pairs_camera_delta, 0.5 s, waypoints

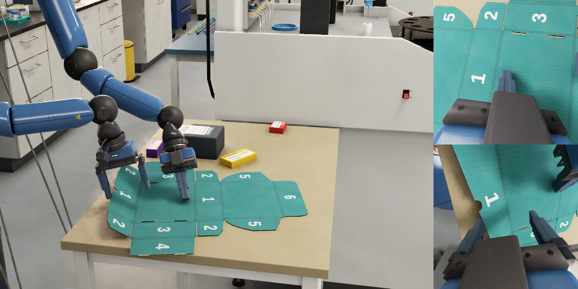R -234 116 1581, 22 90 36, 97 -22 -4, 94. L -86 138 1634, 20 95 -26, -98 21 3, 0. Base. Camera 746, -1 -93 -37

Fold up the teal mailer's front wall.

R: position x=+53 y=-22 z=-7 rotation rx=+0.2 ry=+1.0 rz=-2.5 | L: position x=-7 y=+14 z=+5 rotation rx=+0.6 ry=-0.3 rz=+2.4 grip=+1 | base forward=+0 left=+0 turn_left=+0.0
